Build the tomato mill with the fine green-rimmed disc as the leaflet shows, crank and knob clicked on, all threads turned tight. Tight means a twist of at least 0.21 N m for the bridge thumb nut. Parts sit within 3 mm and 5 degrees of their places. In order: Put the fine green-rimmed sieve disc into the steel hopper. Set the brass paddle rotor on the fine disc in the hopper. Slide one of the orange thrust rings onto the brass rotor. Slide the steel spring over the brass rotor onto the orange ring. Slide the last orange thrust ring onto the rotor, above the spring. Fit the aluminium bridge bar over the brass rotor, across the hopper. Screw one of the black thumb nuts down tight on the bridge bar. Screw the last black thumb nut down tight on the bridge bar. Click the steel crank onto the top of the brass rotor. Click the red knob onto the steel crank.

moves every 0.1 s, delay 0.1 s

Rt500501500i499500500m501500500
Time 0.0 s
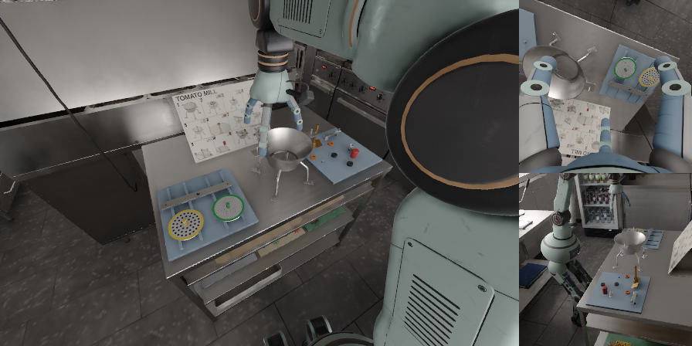C545 R509570357500600501404500472142t500418647i571541647m429541647e540514275

R497506500t500512500i490494500m510494500
R492515499
R486526499t500510499i491495499m509495499
R481535499t500507499i491495499m509495499
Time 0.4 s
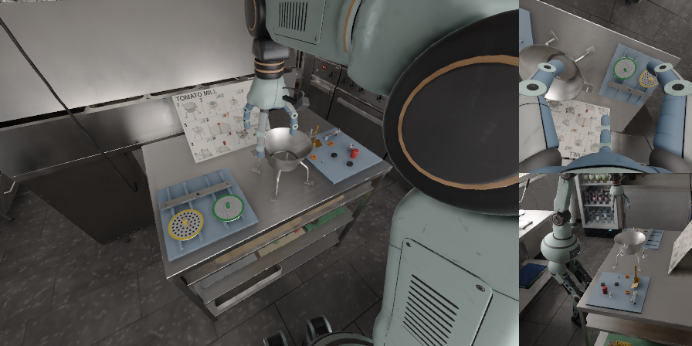C545 R506576356500600501404500472123t500430647i560535647m440535647e539514275

R478541499t500506500i490495500m510495500
R477543499t500505500i490494500m510494500
R476544498t500506500i489494500m511494500
R476543498t500507500i490494500m510494500
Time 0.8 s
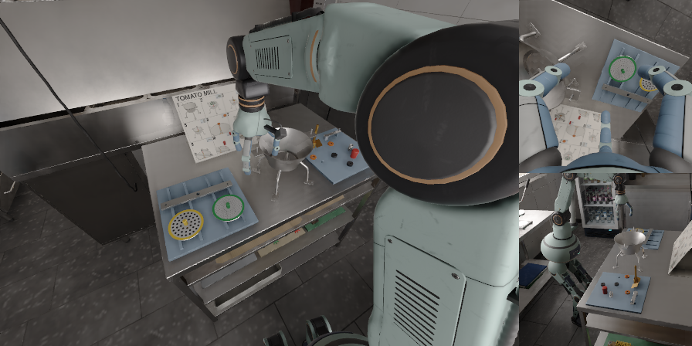C545 R496595356500600501404500472099t500438646i548528647m452528647e535516279

R476543499t500508500i490494500m510494500
R477543499500500500500t500509500i490494500m510494500
R477543499t500509500i490494500m510494500
R476544498t500509500i490494500m510494500
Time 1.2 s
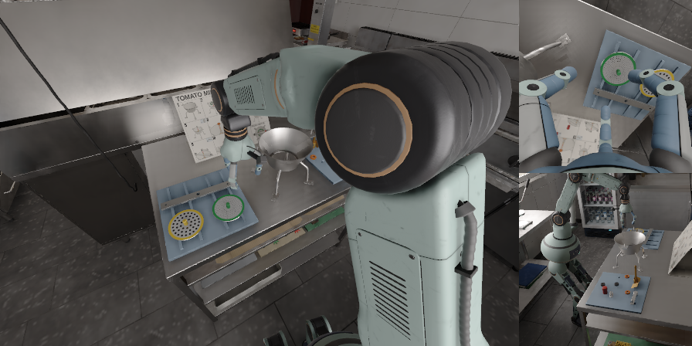C545 R485614356501600500404501472074t500449646i536521647m464521647e528522286

R477542499t500511500i490494500m510494500
R479540499t500512500i489494500m511494500
R483533499t500512500i496497500m504497500
R487523499t500512500i495497500m505497500
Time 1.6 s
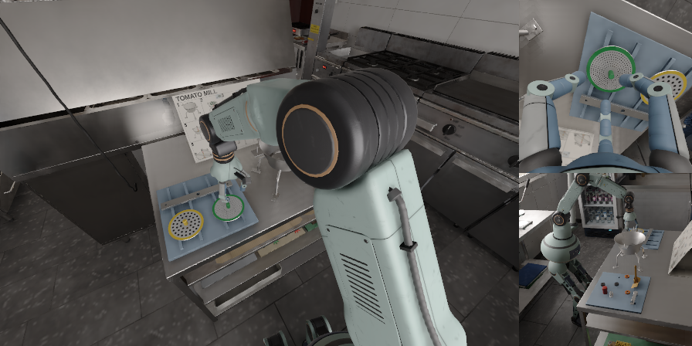C545 R476631355500600500404501472047t500463647i525515647m475515647e521528292

R493513499t500512500
R498505499t500509497i485492494m515492494
R500501500499500500500t500504500i499499500m501499500
Rt500511496i487492494m513492494
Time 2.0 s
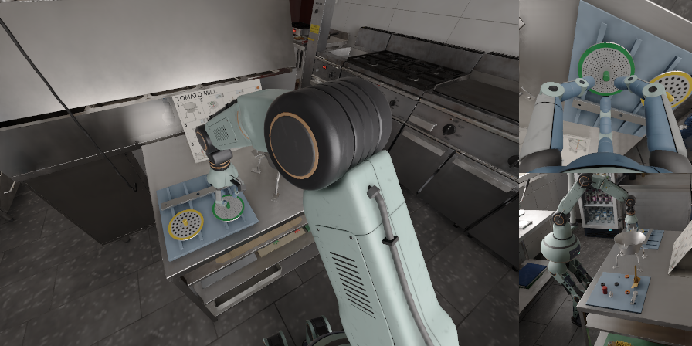C545 R474635355500600500404500472026t500475645i516510644m484510644e519530294

Rt500520492i479488487m522488487
Rt500498501i503502502m497502502
R499504500t500492504i509505506m491505506
R499512499t500496503i503503504m497503504
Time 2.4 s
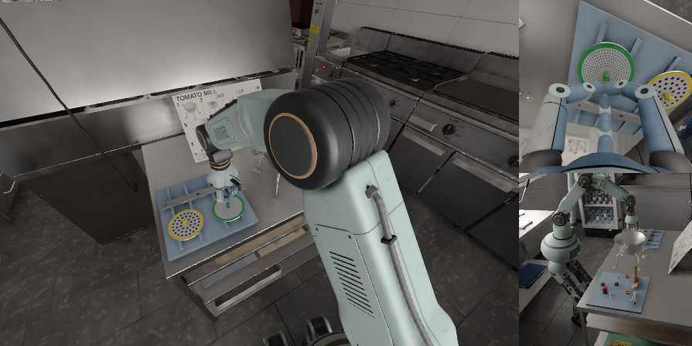C545 R474636355500600500404500472018t500480645i513507644m487507644e519531294

R499518499t500498502i504503502m496502502
R499521499t500506498i492496496m508496496
R500520500t500499502i504502502m496503502
R500515500t500499501
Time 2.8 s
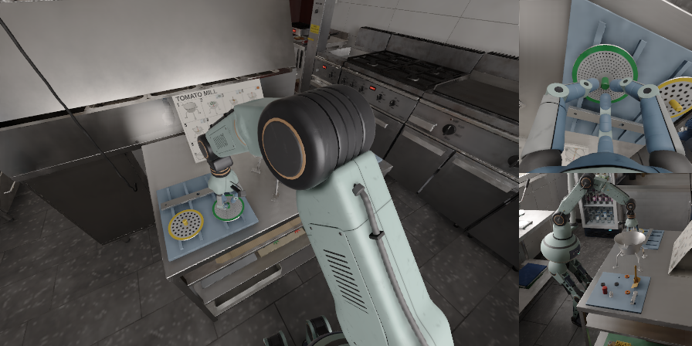C545 R473644355500600500404500472014t500482645i512507644m488507644e517534297

R500508500
hold
Ri501501500
Rm499500500
R500500500t500501500i499499500m501499500
Rt500505500i496498500m504497500
hold
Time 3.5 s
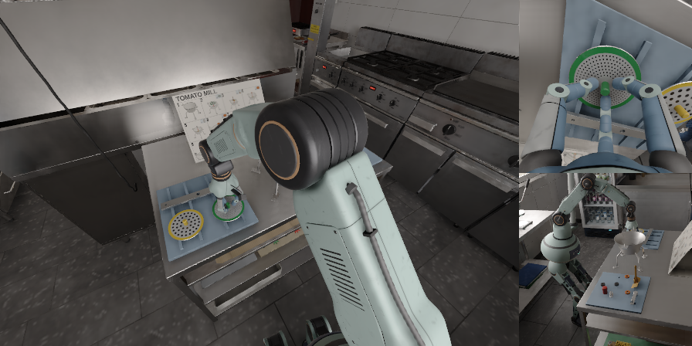C545 R473646355500600500404500472023t500480646i517510647m483510647e516534297

Rt500505500i496498500m505497500
Rt500505500i496497500m505497500
Rt500505500i496497500m505497500
Rt500499500i495497500m501500500
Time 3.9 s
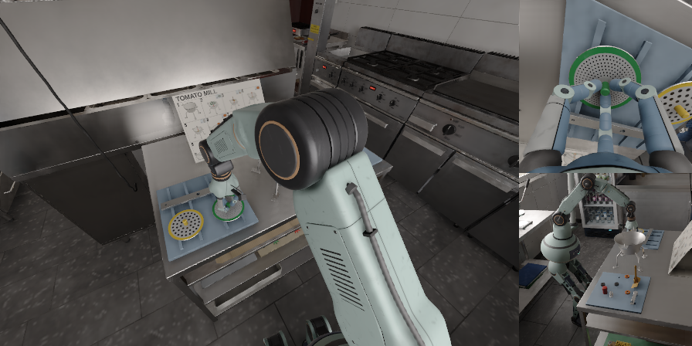C545 R473646355500600500404500472012t500486647i512507647m488507647e516534297

Rt500504498i494497497m507496496
Rt500513493i485491490m517490489
Rt500517491i482490487m520488486
hold
Rt500515492
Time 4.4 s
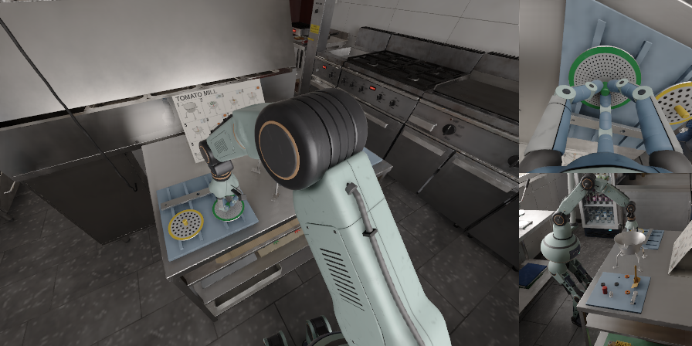C545 R473646355500600500404500472008t500487646i510506646m490506646e516534297

hold
Rm519489488
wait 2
R500496500
R500491500
R501485499
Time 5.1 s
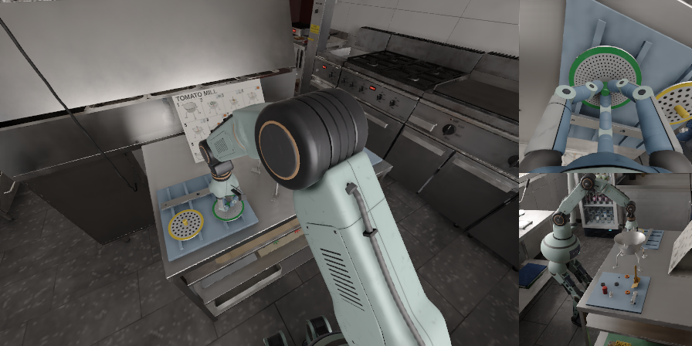C545 R473645355500600500404500472008t500487646i510506646m490506647e517534297

R502479499
R505470498t500516492i482490488m520487487
R508461497t500518490i479488485m522486484
R510455495t500520489i477487483m524485482
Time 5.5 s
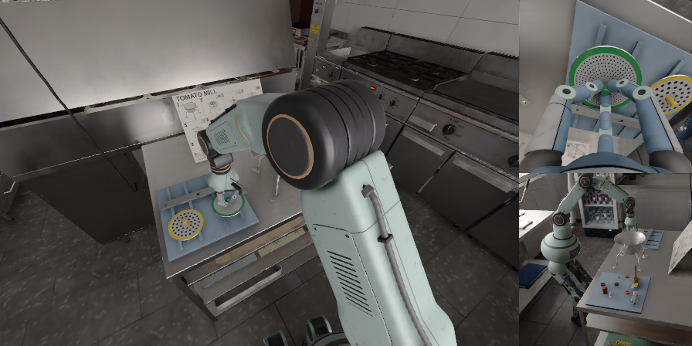C545 R475634354500600500404500472008t500488646i510506646m490506647e521528292

R511453494t500520488i476486482m526484480
R512453495500500500500
R512453495
R512455494
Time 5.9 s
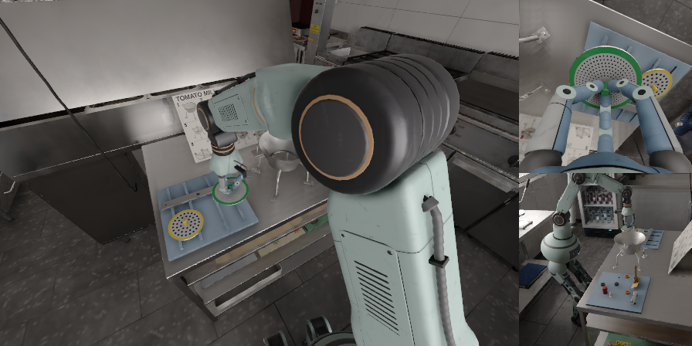C545 R481611351500600500404500472007t500488646i510506646m490506647e528520283

R511458494
R509465496
R507476497
R504486498
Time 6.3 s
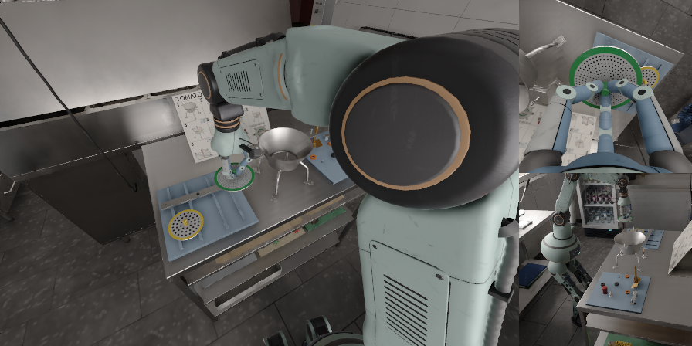C545 R484596349500600500404500472007t500488646i510506646m490506647e532516278

hold
R500499500
hold
hold
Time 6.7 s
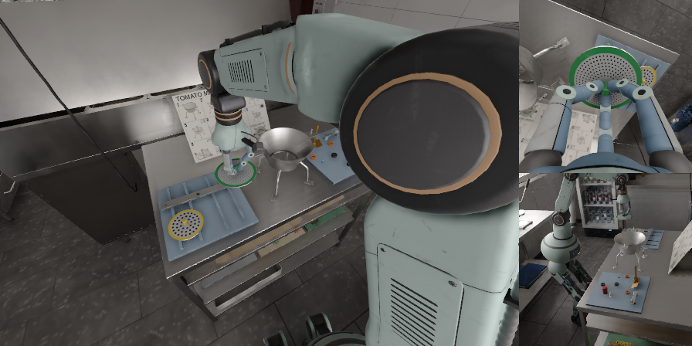C545 R485594349500600500404500472007t500488646i510506646m490506647e532516277

B501499500
B503495500
B507489500
B510484500
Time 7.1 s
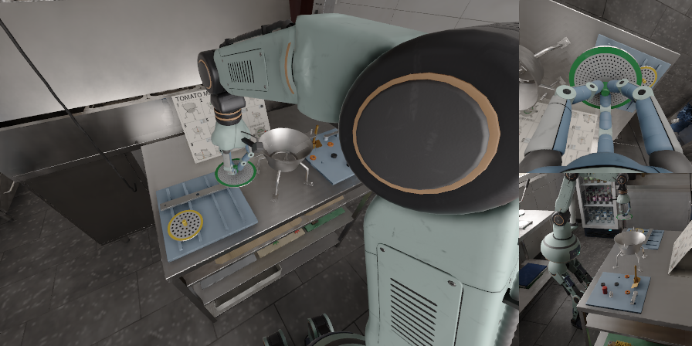C545 R485594349500600500404500472007t500488646i510506646m490506647e533516278

R502500502 B513479500
B516475500
B518471500
B519469500
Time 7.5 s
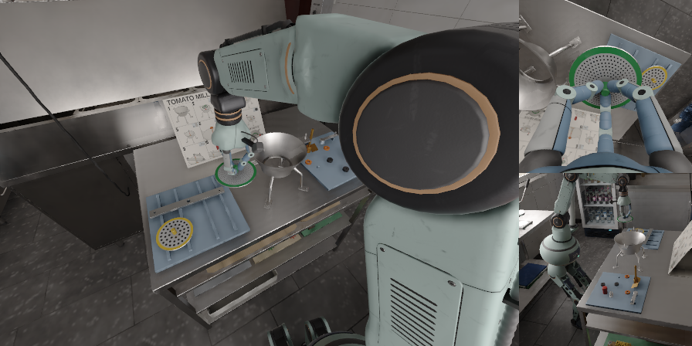C545 R485594349500600500404500472007t500488646i510506646m490506647e532516277

B521467500
B523465500
B524463500
B523464500
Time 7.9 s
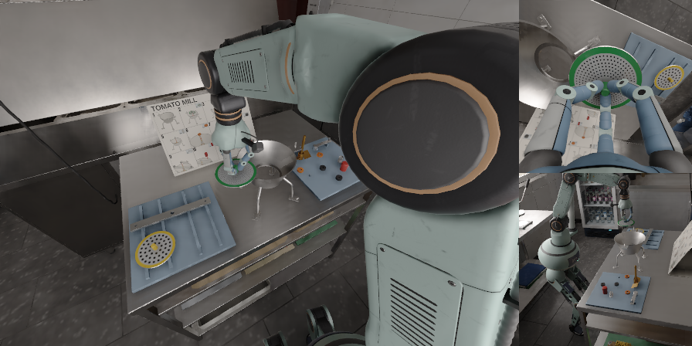C545 R485594349500600500404500472007t500488646i510506646m490506647e531516275

B522465500
Rm525483480 B521466500
B520469500
B518472500
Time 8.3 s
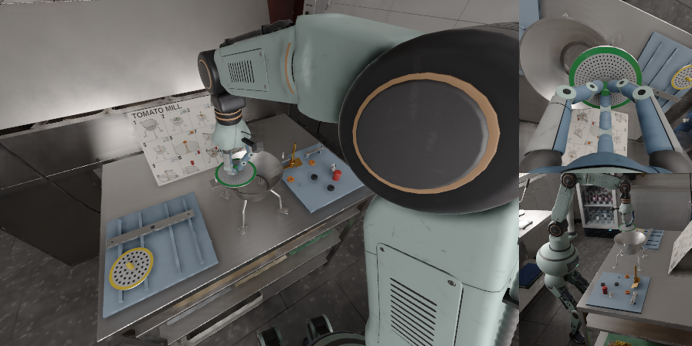C545 R485594349500600500404500472007t500488646i510506646m490506647e531516276

B516475500
B513479500
B510483500
B507489500
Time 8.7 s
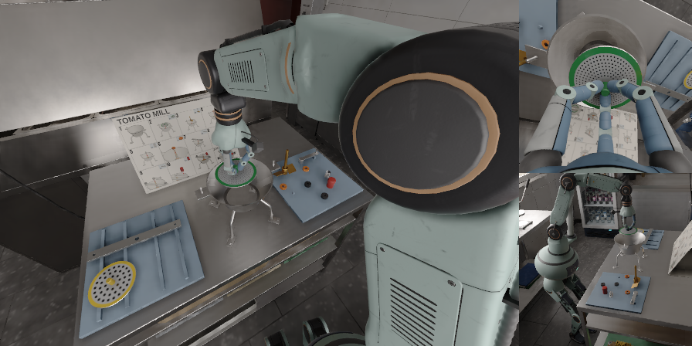C545 R485594349500600500404500472007t500488646i510506646m490506647e532516277

B504494500
hold
hold
R499509500
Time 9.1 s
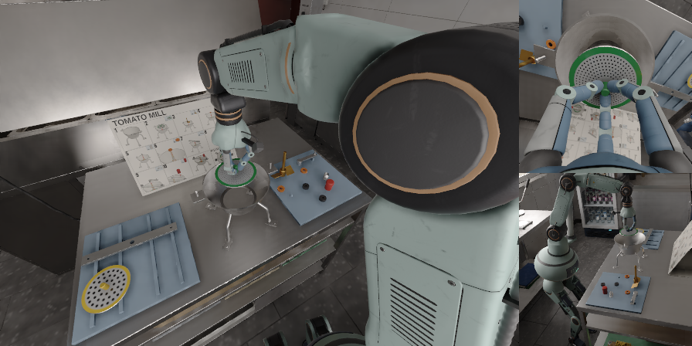C545 R485594349500600500404500472007t500488646i510506646m490506647e532516278

R499520502
R499530503501500499500
R498535502
R498538501501500500500
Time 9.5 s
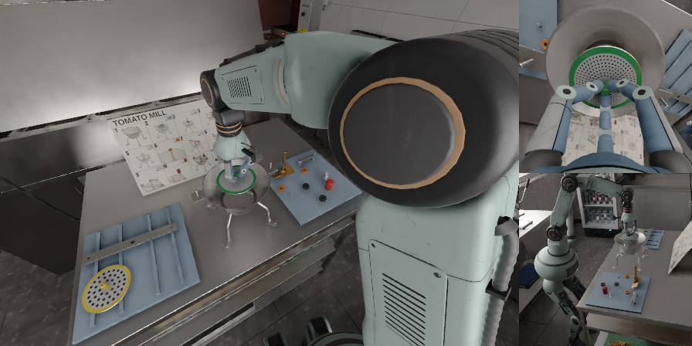C545 R485606350501600501404501472007t500488646i510506646m490506647e530518280

R500537500
R501531500
R500525500
R500518500
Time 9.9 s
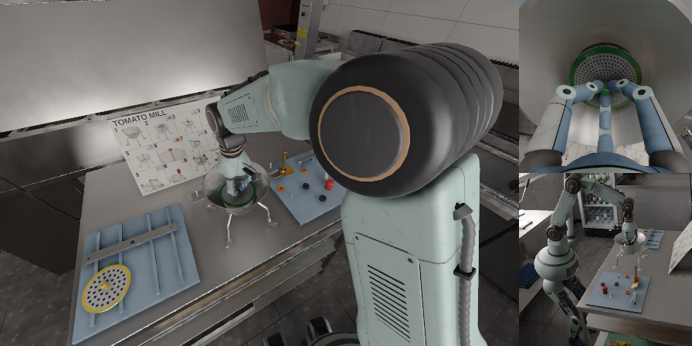C545 R484621350501600501404501472007t500488646i510506646m490506647e528521284

R500512500
R500509500
R500509500
R500505500
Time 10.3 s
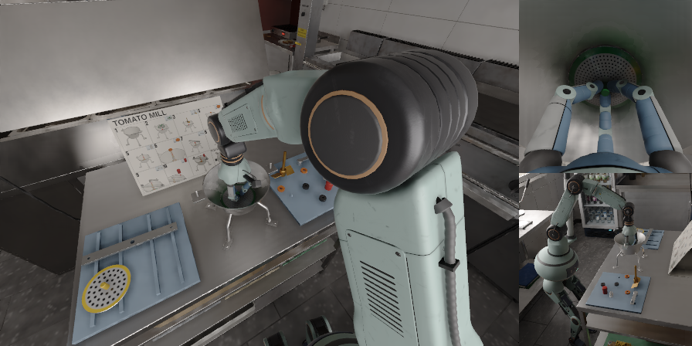C545 R484626350501600501404501472007t500488646i510506646m490506647e527522286

hold
hold
R501501499t499516491i482489487m520487486
Rt500505497i493496496m507495496
R500500500t500499500i501500500m499500500
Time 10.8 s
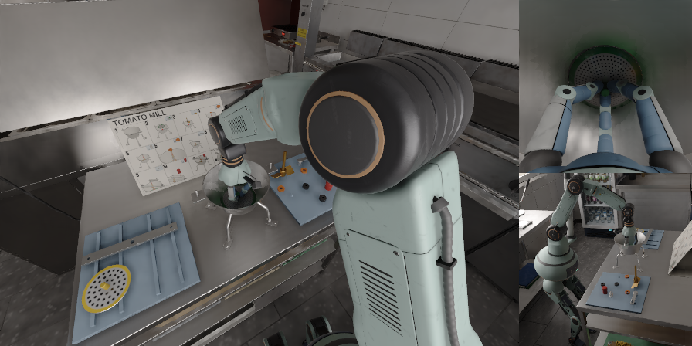C545 R485626350501600501404501472008t500487646i510506646m489506647e527522286

Rt500497500i503502500m497501500
Rt500496500i504503500m496502500
R500501500t500487500i511507500m489507500
Rt500489500
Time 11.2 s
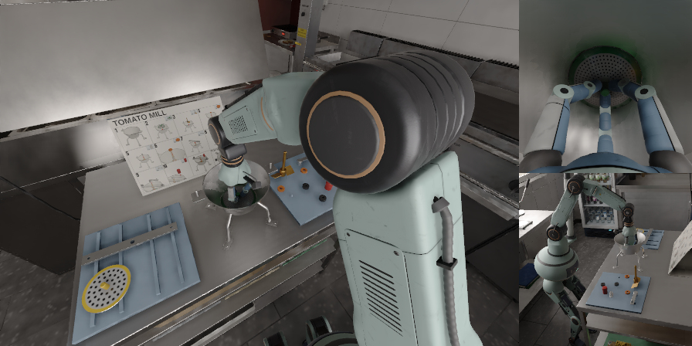C545 R484626350501600501404501472016t500483646i514508646m486507647e527522286

Rt500494500i507504500m493504500
Rm498501500
hold
R500499500
R500494500
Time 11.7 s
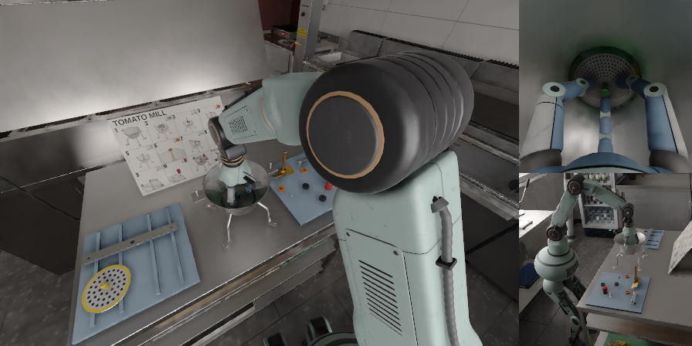C545 R485626350501600501404501472035t500475646i522513646m478512647e527522286

R500488500
R500481500
R500474501
R502464503500501500500
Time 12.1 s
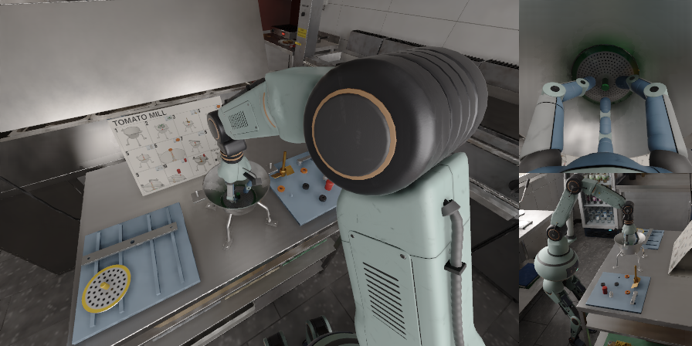C545 R485620350501600501404501472035t500475646i522513646m478512647e528520283

R506457507
R514459516499501500500
R522466525499502500500
R527478532
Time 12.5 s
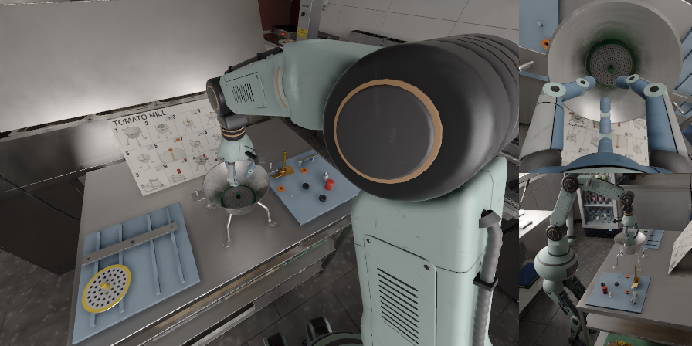C545 R489602355501600501403501474035t500475646i522513646m478512647e532519283

R531487536500501500500
R533496538500502500500
R534503538
R534508538500501500500
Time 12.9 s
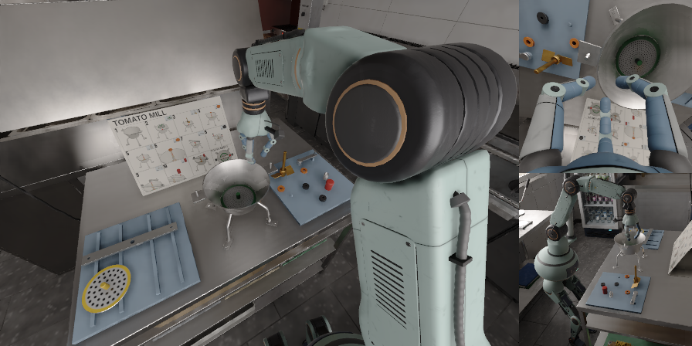C545 R503598371500600500403500477035t500475646i522513646m478512647e534523291

R533512537500502500500
R532516537
R530518535501501500500
R528521532501502500500
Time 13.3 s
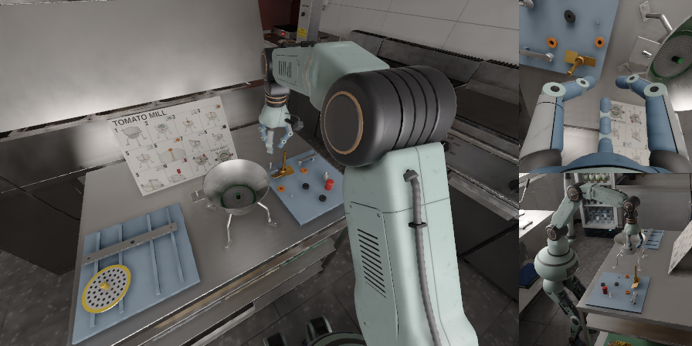C545 R518603387500600500402500479035t500475646i522513646m478512647e537532304

R525523528
R517521520
R509517511500501500500
R503509504
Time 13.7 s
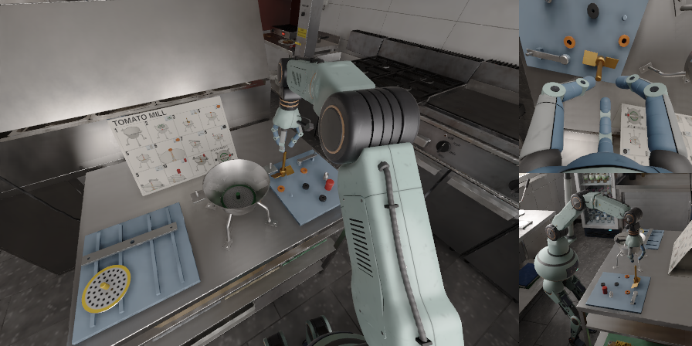C545 R527613397500600500402500480035t500475646i522513646m478512647e540540312

hold
R500500500
hold
R500502500t500505500i497498500m505498500
R501509501
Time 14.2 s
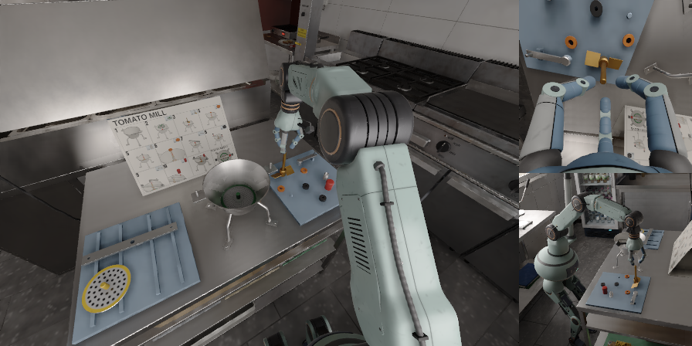C545 R528614398500600500402500481034t500475646i522513646m478512647e540541312

R502518502t500504500i497498500m504498500
R502528502t500501500i499500500m502499499
R501534501t500506498i493496497m508495496
R500534500t500501500i498499500m500499500
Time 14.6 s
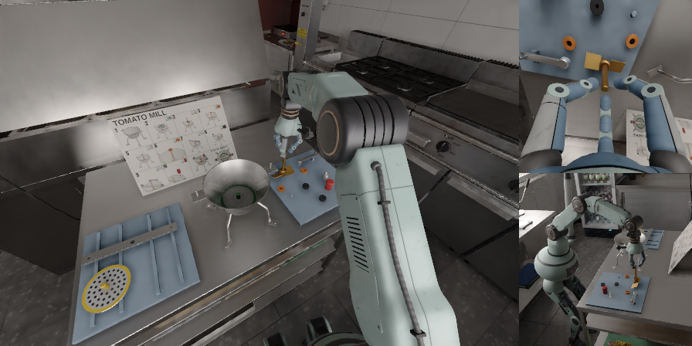C545 R529624398500600500402500481025t500480646i519511646m483510646e540544315

R500531500t500505498i494497498m506496498
R500524500t500498501i501501502m497502502
R500516500m497502501
R500507500
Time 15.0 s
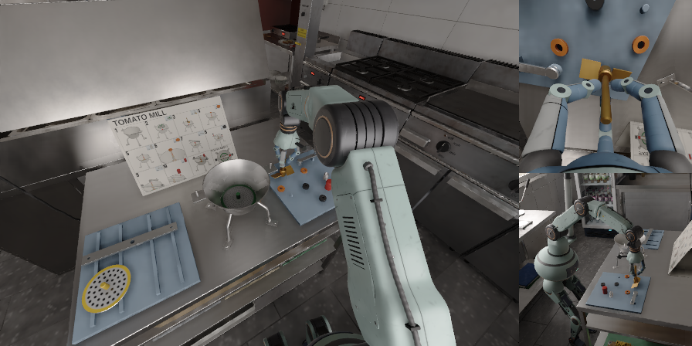C545 R529636399500600500402500481018t500482646i515509646m486508646e540547317

R500502499
Rt500499500i501500500
hold
hold
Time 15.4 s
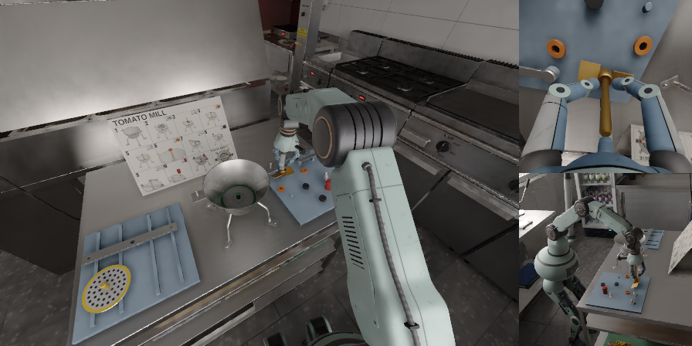C545 R529637398500600500402500481024t500480646i517510647m483510646e540546317

hold
R500500501
hold
R500500501
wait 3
Rt500504500i496497500m504498500
hold
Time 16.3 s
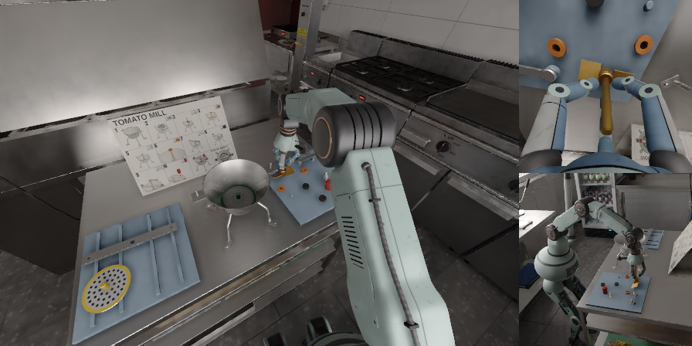C545 R529637399500600500402500481023t500480646i517510647m483510646e539547317

Rt500504500i495497500m504498500
Rt500504500i495498500m504498500
Rt500504500i495498500m504498500
Rt500504500i495497500m504498500
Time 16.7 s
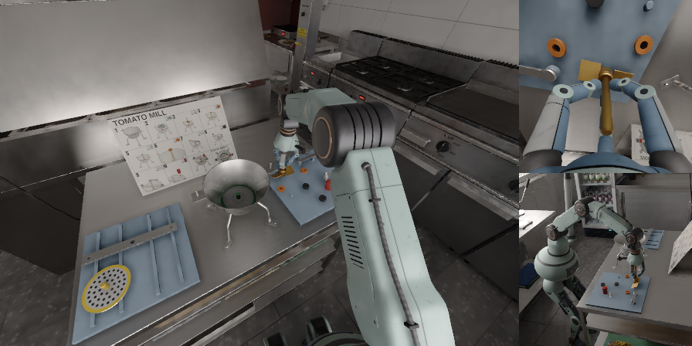C545 R529637399500600500402500481012t500486646i512507647m488507647e539547317

Rt500505500i500500499m504497500
Rt500503499i495497497m504497498
Rt500508495i487492492m512493493
Rt500510493i483490490m514492490
Ri485491491
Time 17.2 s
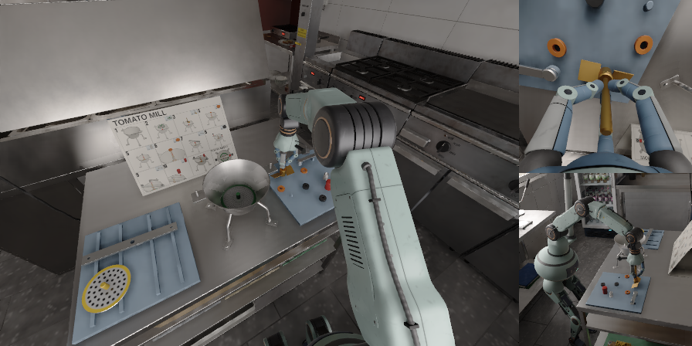C545 R529637399500600500402500481007t500488646i510506647m490506647e539547317

Rm513493492
Rt500510495
hold
hold
R500493500
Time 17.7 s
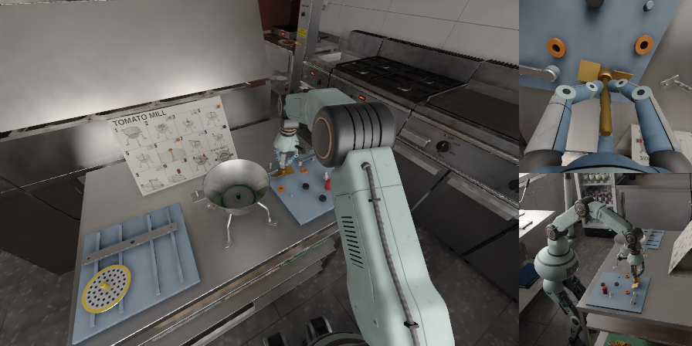C545 R529637399500600500402500481006t500488646i510505646m490505646e540547317

R500486500
R500478500
R500469499t500511494i485492490m514493491
R499457498t500513494i483491489m516492490
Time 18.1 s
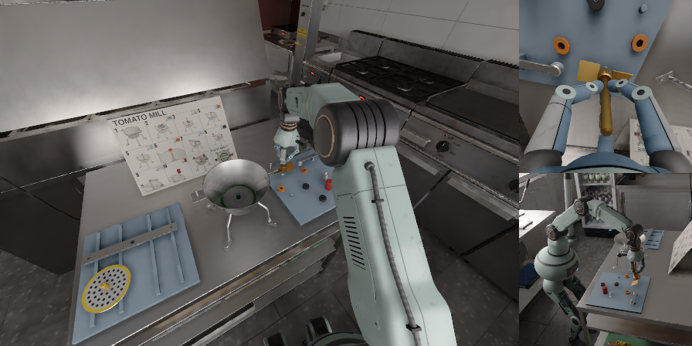C545 R529625398500600500402500481006t500488646i510505646m490505646e540544315

R496450495t500514492i481490487m518491488
R491449490t500515492i480489487m519490488
R486451484
R480455478m519490487
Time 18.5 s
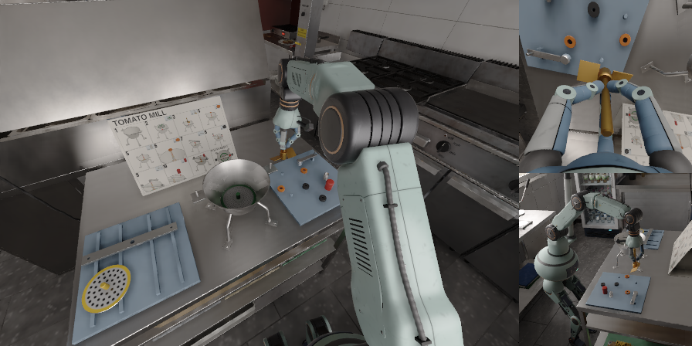C545 R525606394500600500402500481006t500489646i509505646m490505646e539537308

R477459474
R474463470
R472466467
R470473465500501500500
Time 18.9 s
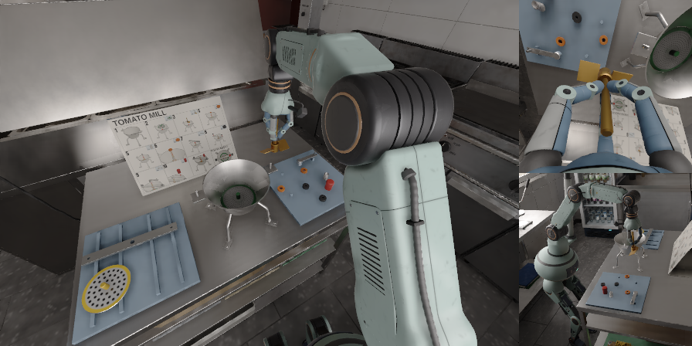C545 R513589382500600500402500481006t500489646i509505646m491505646e536527297

R468477464
R466483462
R466489461
R466499461
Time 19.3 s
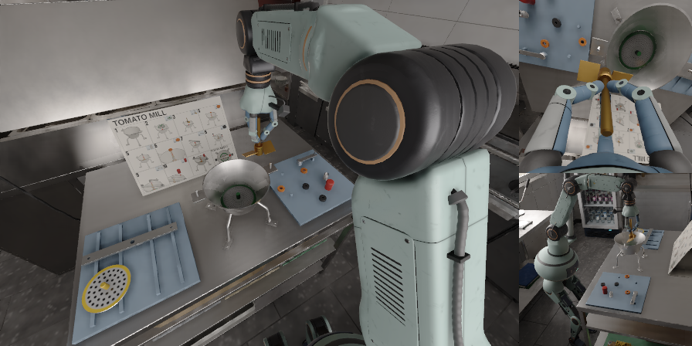C545 R498582365500600501402500482006t500489646i509505646m491505646e534520285

R467510462499500500500
R473524469
R481534479
R490531489
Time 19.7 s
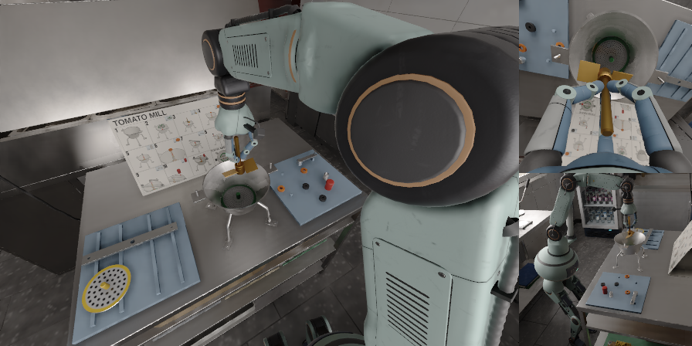C545 R486591352500600500402500482006t500489646i509506646m491505646e532517279

R496524495
R500512499
hold
hold
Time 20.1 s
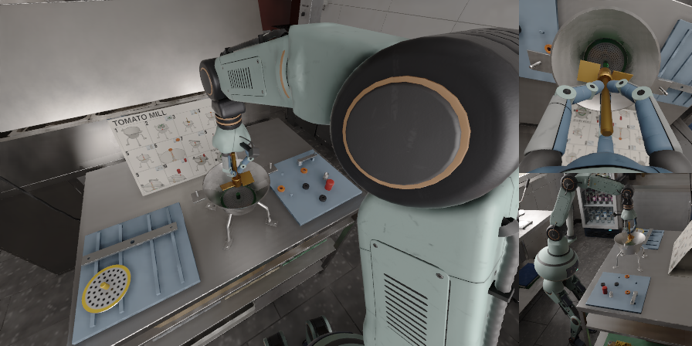C545 R485598350500600500402500482006t500489646i509506646m491505646e531517279

hold
R499511500499500499500i481488487
R498522499498501498500
R498524500
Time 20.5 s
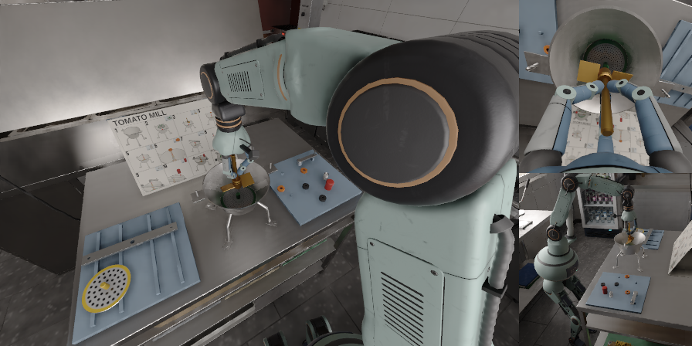C545 R484603350501600498402501483006t500489646i510505646m491505646e530518281

R499520500
R501517499
R501513500
R500513500
